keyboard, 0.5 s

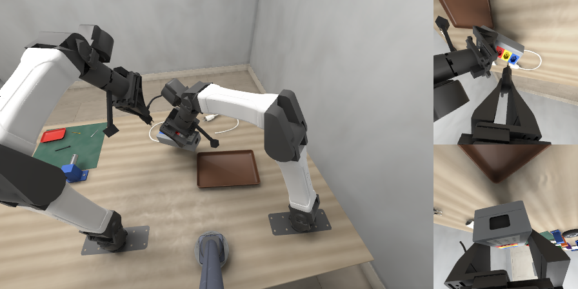R -120 535 448, -44 87 22, -37 5 -93, 68. L -232 387 426, 35 84 42, -94 29 21, 16. Camera 639, 0 79 62, 100 0 0

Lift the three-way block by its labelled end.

R> d55 r48 s13 i4 q8 l12 x10 L> d21 f18 w2 q1 l1 x10
